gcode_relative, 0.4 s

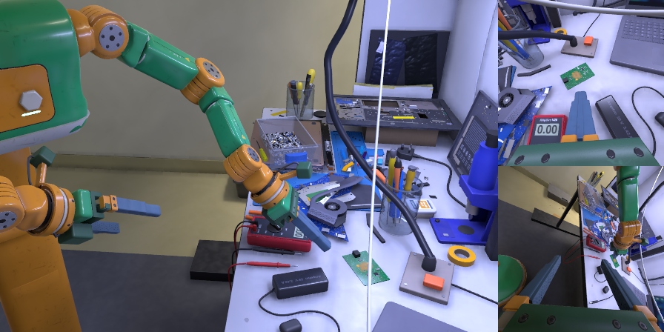R 230 122 184, -19 80 -57, 68 52 51, 80. L 370 438 60, 50 47 -73, 67 -74 -2, 0. Camera 817 -117 614, -68 56 -48, 64 77 0

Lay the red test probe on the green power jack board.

T2 G91 G1 X-35.4 Y-38.6 Z4.1 A-0.1 B0.0 C1.6 S26.0
